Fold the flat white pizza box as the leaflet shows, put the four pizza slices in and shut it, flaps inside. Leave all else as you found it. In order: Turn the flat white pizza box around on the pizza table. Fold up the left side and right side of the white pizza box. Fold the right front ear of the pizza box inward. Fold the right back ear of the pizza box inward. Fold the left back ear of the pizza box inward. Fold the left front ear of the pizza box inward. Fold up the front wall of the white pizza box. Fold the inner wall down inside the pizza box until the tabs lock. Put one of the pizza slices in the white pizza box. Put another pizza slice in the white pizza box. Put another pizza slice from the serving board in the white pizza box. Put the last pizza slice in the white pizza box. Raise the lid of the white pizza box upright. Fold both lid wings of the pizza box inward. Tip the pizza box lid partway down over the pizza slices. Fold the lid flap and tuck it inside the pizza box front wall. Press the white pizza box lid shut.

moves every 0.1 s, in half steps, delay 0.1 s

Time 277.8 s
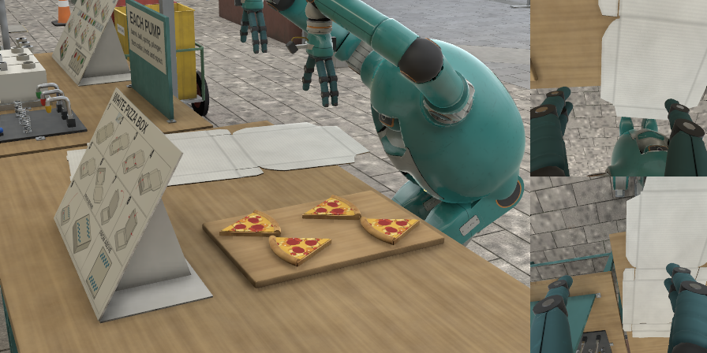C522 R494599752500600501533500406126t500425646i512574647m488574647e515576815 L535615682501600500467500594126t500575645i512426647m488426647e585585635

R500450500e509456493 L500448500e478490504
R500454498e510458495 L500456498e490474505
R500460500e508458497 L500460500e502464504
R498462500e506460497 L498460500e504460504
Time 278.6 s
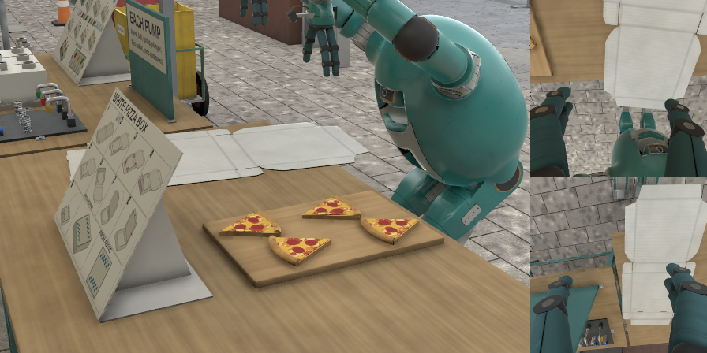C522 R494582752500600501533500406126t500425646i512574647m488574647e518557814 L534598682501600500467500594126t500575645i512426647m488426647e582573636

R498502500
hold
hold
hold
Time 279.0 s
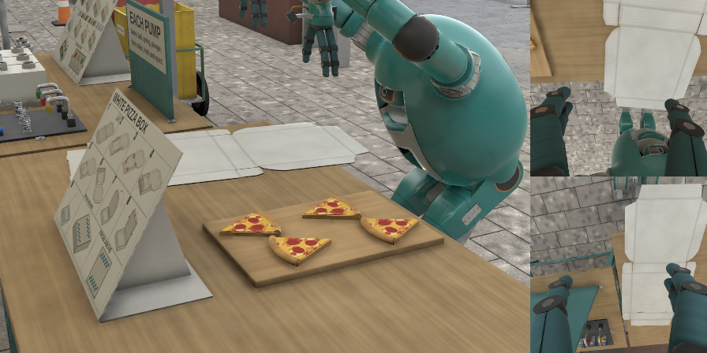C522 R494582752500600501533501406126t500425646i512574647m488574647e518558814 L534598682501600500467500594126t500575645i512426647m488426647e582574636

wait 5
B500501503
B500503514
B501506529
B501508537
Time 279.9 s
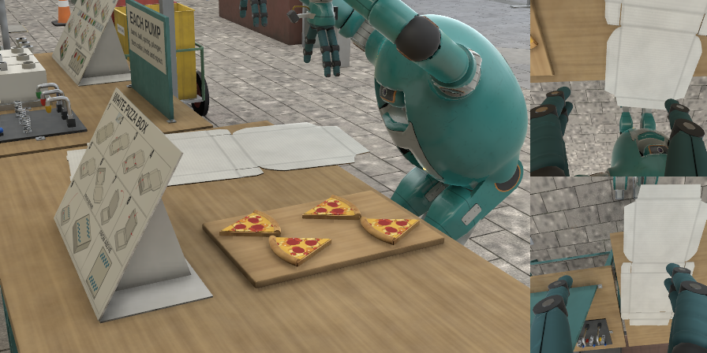C522 R494582748500600500536500407126t500425646i512574647m488574647e516558808 L537598679501600500465501594126t500575645i512426647m488426647e587574633

B501507532
B501504517
hold
hold
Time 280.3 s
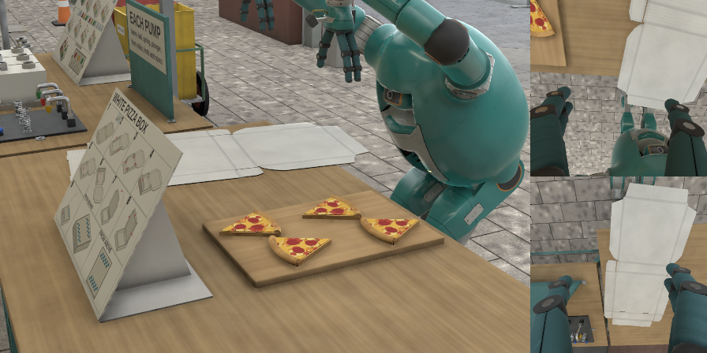C522 R496582734500600501543501410126t500425646i512574647m488574647e514558799 L544598669501600500457500590126t500575645i512426647m488426647e596574629

hold
hold
hold
hold
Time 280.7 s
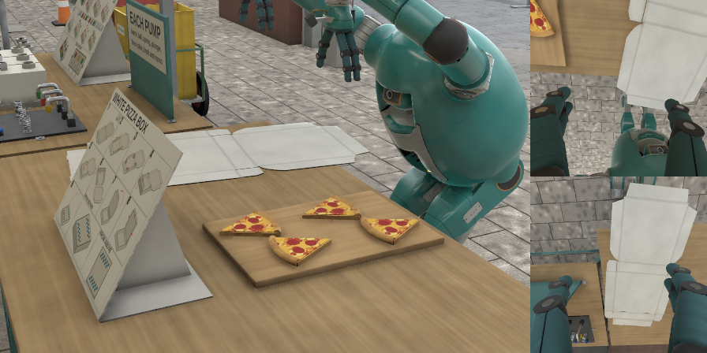C522 R496582735500600501543501410126t500425646i512574647m488574647e514558799 L544598670501600500458500591126t500575645i512426647m488426647e596574629

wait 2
R496504498500498502500
R491508495499494506500
R487512493499490508500
R483516491499486510500
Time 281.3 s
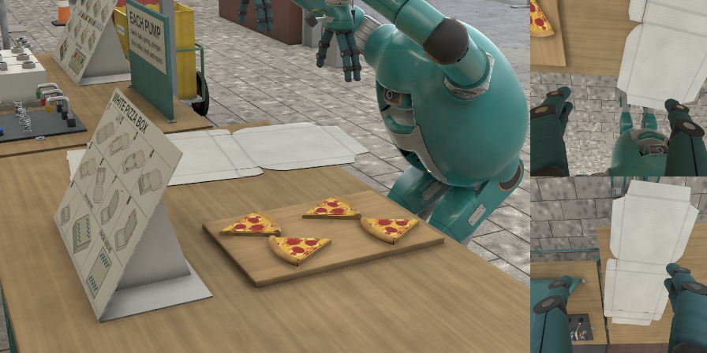C522 R495583734497600500546501411126t500425646i512574647m488574647e514558799 L544598670501600500458500591126t500575645i512426647m488426647e596574629

R479520488497482514500
R472524484497478516500
R470526483498476520500
R468526481496472524500
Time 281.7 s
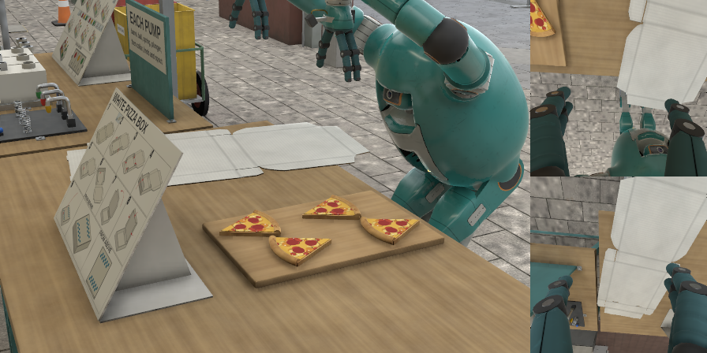C522 R489588731487599497558506419126t500425646i512574647m488574647e512561800 L544598670501600500458500591126t500575645i512426647m488426647e596574629

R464526477496466526500
R462526475499460530500
R463526471501456534500
R463522467503452538500e485528509
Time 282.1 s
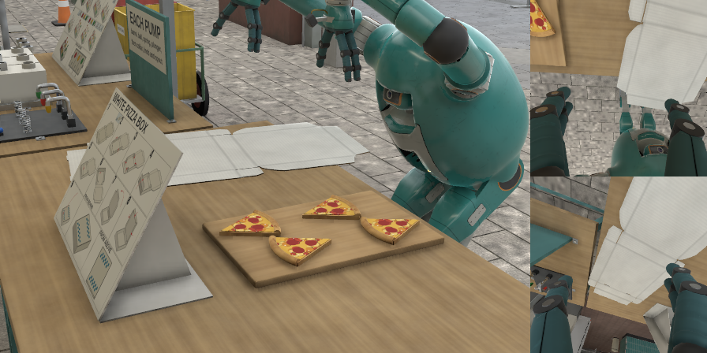C522 R481594726467594489576519438126t500425646i512574647m488574647e510565802 L544598670501600500458500591126t500575645i512426647m488426647e596574629

R466520463504448542500e483532512
R470516459506442546500e485530515
R478510456509438551500e488528517
R487504451509436555500e488530517
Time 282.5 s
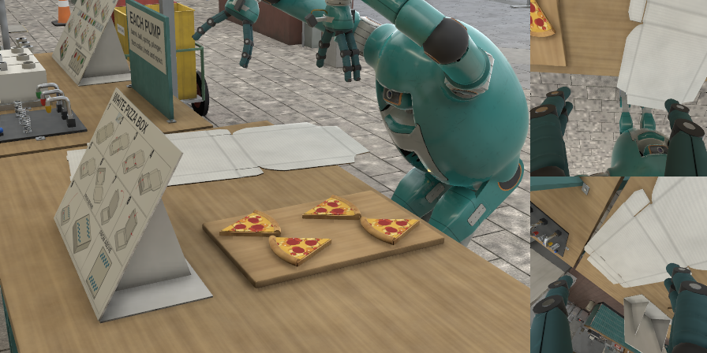C522 R473598717446580474584548474126t500425646i512574647m488574647e506571805 L544598670501600500458500591126t500575645i512426647m488426647e596574629

R499498448511432559500e488532519
R513492445516430565500e490530519
R517488442519430571500e495516516
R521488440523432574500e501500514
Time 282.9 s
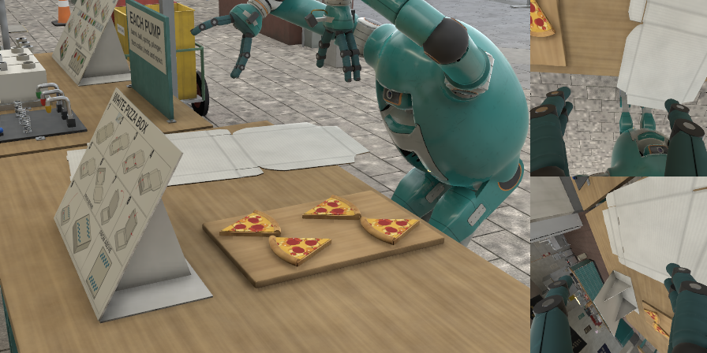C522 R474596704435555448554582519126t500425646i512574647m488574647e504577808 L544598670501600500458500591126t500575645i512426647m488426647e596574629

R531492441527432578500e505490512
R545502444529430580500e507486511
R562516450532428581500e507488511
R581532458534424585500e507488511
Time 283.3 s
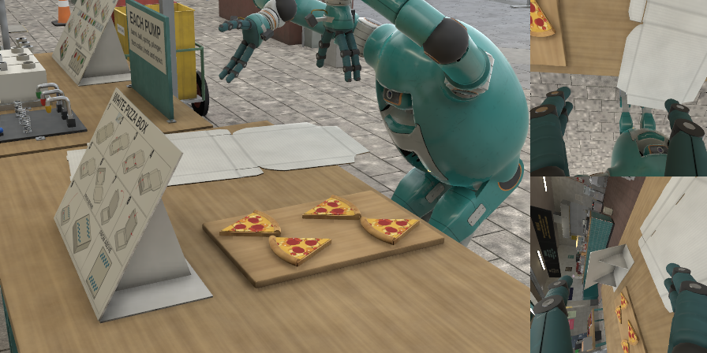C522 R483595691444531423482586548126t500425646i512574647m488574647e506574811 L544598670501600500458500591126t500575645i512426647m488426647e596574629

R596548471534422585500e507488513
R562500496514444563500e511488529
R494408525477482530500e517486553
R454344548452504506500e524484566
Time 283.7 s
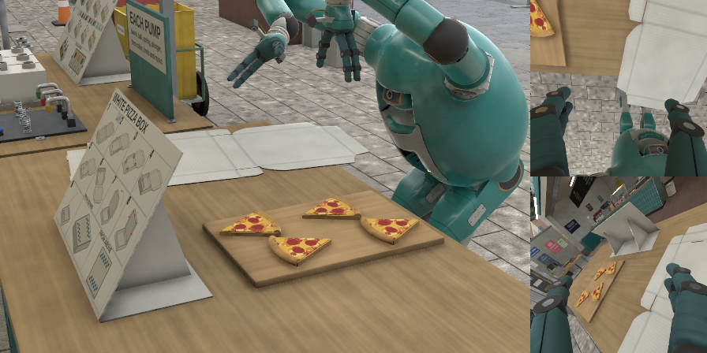C522 R498597687470519406423553535126t500425646i512574647m488574647e508571817 L544598669501600500458500591126t500575645i512426647m488426647e596574629

R452328565448506499500e526490570
R473352557458496502500e521498558
R517422509485476507500e506502520
R551492463511460511500e492502483
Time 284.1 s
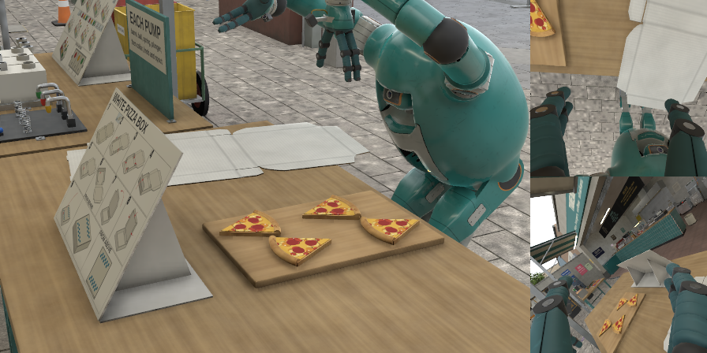C522 R490563698471488405422560516126t500425646i512574647m488574647e512570828 L544598670501600500458500591126t500575645i512426647m488426647e596574629

R560528450525456514500
R555544461532458515500
R548554474534462515500e487506471
R537564483537466513500e487508471
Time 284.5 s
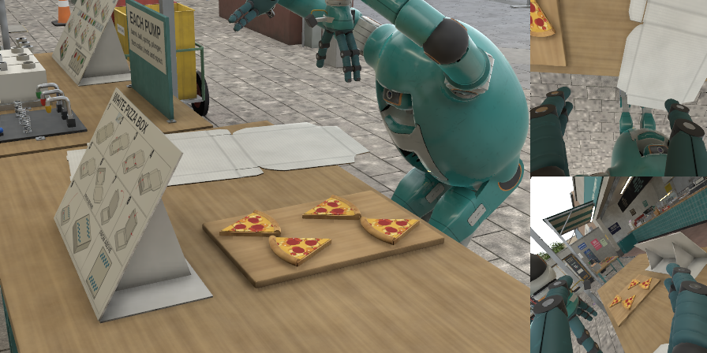C522 R502569689500503400414551501126t500425646i512574647m488574647e510570823 L544598670501600500458500591126t500575645i512426647m488426647e596574629

R525570492541472512500e487508469
R516572501543476512500e489508471
R505574510543482512500e491506471
R493572517545486512500e491506473
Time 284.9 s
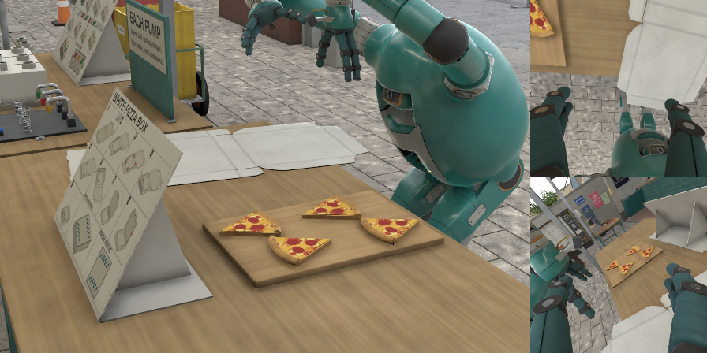C522 R509586688521537410410543496126t500425646i512574647m488574647e507572815 L544598670501600500458500591126t500575645i512426647m488426647e596574629

R486570523545490510500e491506471
R479568530545494510500e493506472
R473564535545498510500e494508474
R469554537543500510500e493508472
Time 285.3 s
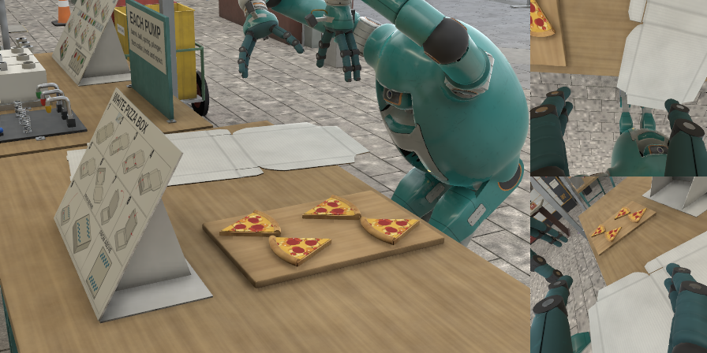C522 R505602695523567429406535503126t500425646i512574647m488574647e506574809 L544598670501600500458500591126t500575645i512426647m488426647e596574629

R465548539543504510500e496506474
R466544541541506508500e496506474
R466538543539506508500e496506478
R466532543537508509500e496506478
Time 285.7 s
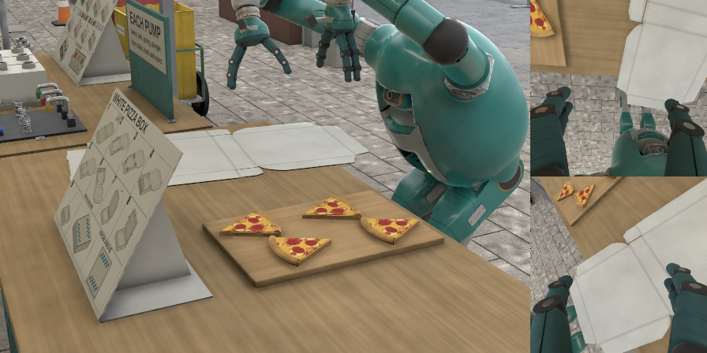C522 R497613704515587453404525515126t500425646i512574647m488574647e505575804 L544598670501600500458500591126t500575645i512426647m488426647e596574629

R468526543533510507500e496506480
R470522541531510507500e498504482
R471518539529510507500e498504482
R475512536527510506500e499504484
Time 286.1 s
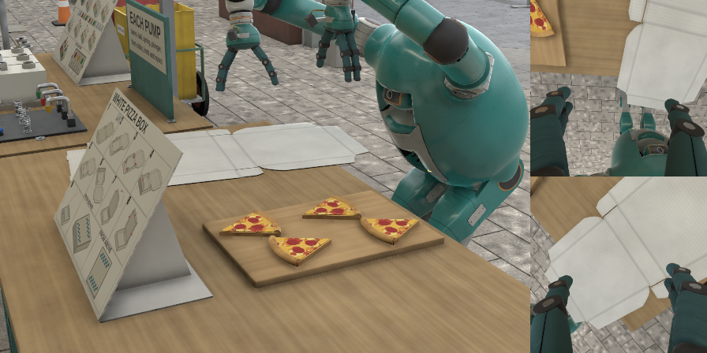C522 R490619714507597475405514527126t500425646i512574647m488574647e504577800 L544598670501600500458500591126t500575645i512426647m488426647e596574629

R479508534524510504500e497510484
R483506530520508504500e497508486
R484506526516508505500e499502490
R488504521514506505500e499502492
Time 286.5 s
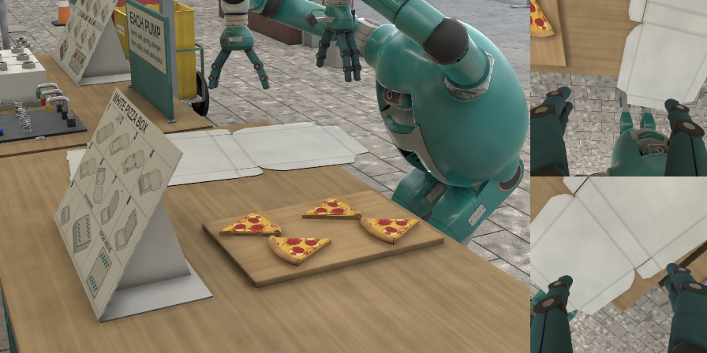C522 R485621722503600491407506535126t500425646i512574647m488574647e503578798 L544598670501600500458500591126t500575645i512426647m488426647e596574629

R491502517512506503500e499502492
R493500511508504501500e499502494
R495502509506502501500
hold
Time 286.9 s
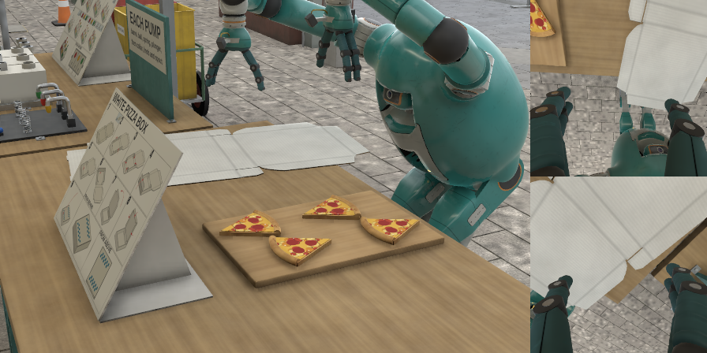C522 R483621725501600499408501539126t500425646i512574647m488574647e503578796 L544598670501600500458500591126t500575645i512426647m488426647e596573629

hold
hold
R490508497t500507500i500493500m500493500 L484518497500482500500t500492500i500508500m500508500e502494502
R478518496t500512500i500488500m500488500 L467536495500464500500t500488500i500512500m500512500e505486506
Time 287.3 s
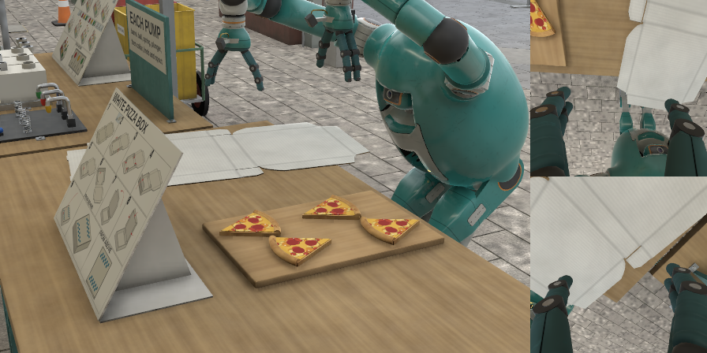C522 R482622725500600500408500539126t500427646i512572647m488572647e503579796 L542599669501600500453500588126t500573646i512428647m488428647e596573629

R473524494t500511500i500489500m500489500 L463542493500458500500t500489500i500511500m500511500e503488506
R475522494t500509499i500490499m500490499 L463542493500458500500t500491500i500511500m500511500e490500505
R475520494t500507500i500489500m500489500 L463542495500458502500t500493500i500511500m500511500e484508503
R475522494t500506500i500489500m500489500 L463544495500460502500t500494500i500511500m500511500e484510503
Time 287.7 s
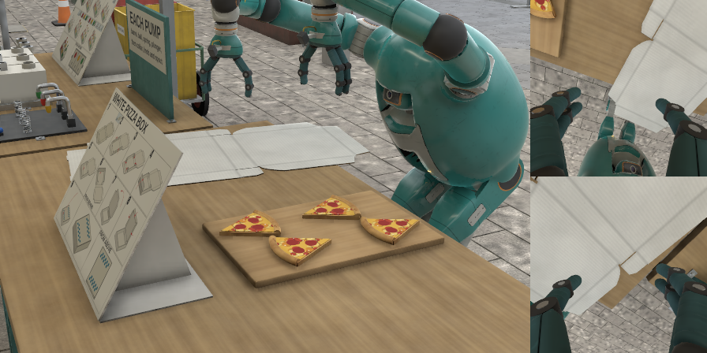C522 R477627724500600500408500539099t500441646i512556647m488556647e503582793 L534609668501600500427501568098t500559646i512444647m488444647e594572630

R475522494t500506500i500488500m500488500 L463542493500460500500t500494500i500511500m500511500
R475520494t500507500i500489500m500489500 L463540495500458500500t500494500i500511500m500511500
R475520494t500507500i500489500m500489500 L463542495500458502500t500493500i500511500m500511500
R475522494t500508500i500495500m500495500 L465544495500460502500t500492500i500504500m500504500
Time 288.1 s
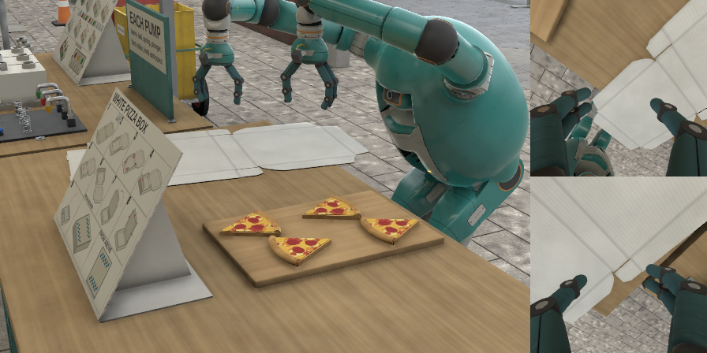C522 R472631723500600500408500539080t500447646i512544647m488544647e502584791 L527617667501600500411501546081t500553646i512455647m488455647e591574631

R475522494t500509500i500495500m500495500 L465542493500460500500t500491500i500505500m500505500
R475520494t500509500 L463542493500458500500t500491500
R475520494t500500499 L463542495500458502500t500502500i500501500m500501500
R475522494t500512498i500488498m500488498 L463542495500460502500t500493499i500509499m500509499
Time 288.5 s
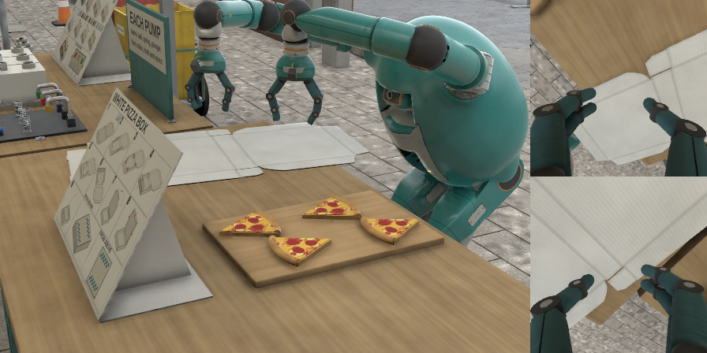C522 R466636721500600500408500539064t500457646i512538647m488538647e502587786 L518628666500600500401500511065t500543646i512461647m488461647e585579633

R475522494t500502500i500498500m500498500 L465542493500460500500t500497500i500501500m500501500
R475522494t500515499i500491499m500491499 L463542495500458500500t500496500
R475520494t500499501i500505501m500505501 L463542495500458500500t500498500
R475520494 L463542493500460502500
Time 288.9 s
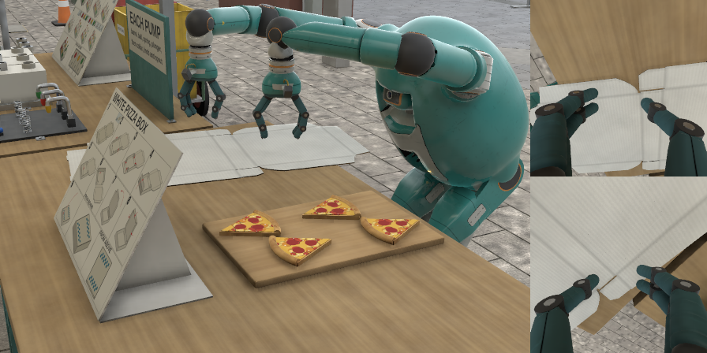C522 R460641720500600500408500539048t500467645i512532646m488532646e502590782 L510637664501600500402501480060t500540646i512463647m488463647e579583636

R475522494500502500500 L465542493500460502500
R478522496i500503500m500503500 L467538495500462500500
R488512497 L480522498498476500500
R496502498500500502500 L494508499
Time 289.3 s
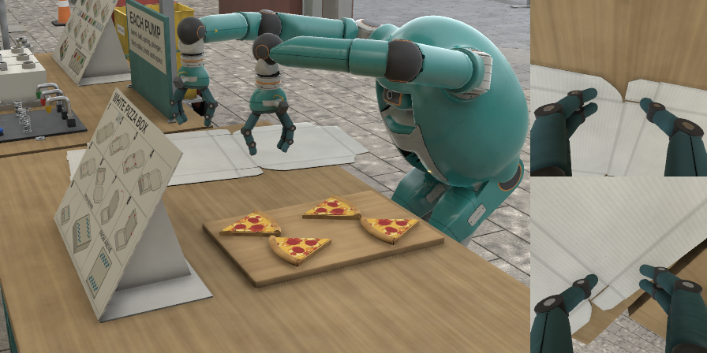C522 R456645719501600500408501540059t500462646i512537647m488537647e503593777 L504645663501600500411500455059t500539646i512462647m488462647e574587639

hold
hold
R498534498 L496532498
R496564496 L494562499
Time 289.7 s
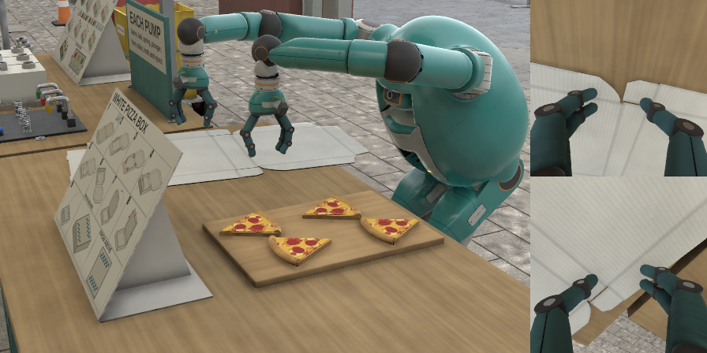C522 R456645719500600500408500540059t500462646i512538647m488538647e503593777 L503645663500600500411500455059t500539646i512462647m488462647e574587639

R496560496 L496560498
R502534498 L502536498
R520516500500504500500 L514518495500502500500
R538514501500506498500 L523518488500506500500
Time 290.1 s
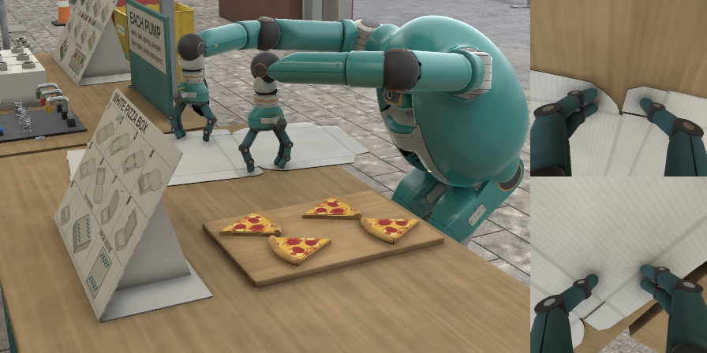C522 R457655718499600500409499541058t500464645i512538647m488540646e502598778 L504654663500600500410500456057t500539646i512465646m488465646e574591637

R550514499502508498500t500497500m500497500 L532518481500510500500
R558514499502512498500t500496500 L538518476498512500500i500496501m500496501
R566514500500514498500t500495500m500495500 L542518474498514498500i500494501m500495501
R570514500500514496500t500494501i500499500m500494500 L544518474498514498500i500493502m500493502
